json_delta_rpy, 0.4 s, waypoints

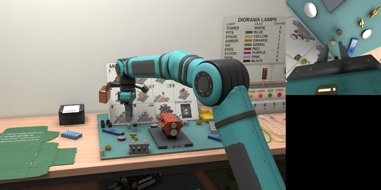R 736 535 71, 1 -3 -100, -100 4 -1, 32. Camera -433 289 473, 96 15 -24, 15 -99 -1

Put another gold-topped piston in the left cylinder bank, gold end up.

{"arm": {"position": {"x": 2.4, "y": 4.8, "z": -35.9}, "rotation": {"roll": 1.4, "pitch": 1.0, "yaw": 1.8}}}
